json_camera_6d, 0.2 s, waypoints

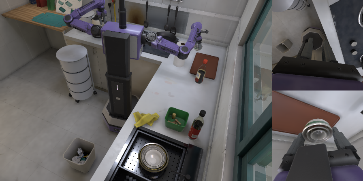R 605 -439 1786, 30 64 71, -16 -70 70, 86. L -341 -690 1855, -1 71 71, 87 -35 36, 30. Base. Camera 1899, 2 -71 -70
{"right": {"position": [0.605, -0.439, 1.786], "rotation": [-0.941, 0.320, 0.109, -0.155, -0.697, 0.700], "gripper": 0.086}, "left": {"position": [-0.341, -0.690, 1.855], "rotation": [-0.501, -0.615, 0.609, 0.866, -0.345, 0.363], "gripper": 0.030}, "base": [0.000, 0.000, 0.000]}

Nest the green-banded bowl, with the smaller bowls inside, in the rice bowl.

{"right": {"position": [0.554, -0.482, 1.786], "rotation": [-0.881, 0.470, -0.054, -0.389, -0.654, 0.649], "gripper": 0.076}, "left": {"position": [-0.341, -0.690, 1.855], "rotation": [-0.510, -0.611, 0.606, 0.860, -0.348, 0.373], "gripper": 0.030}, "base": [0.000, 0.000, 0.001]}
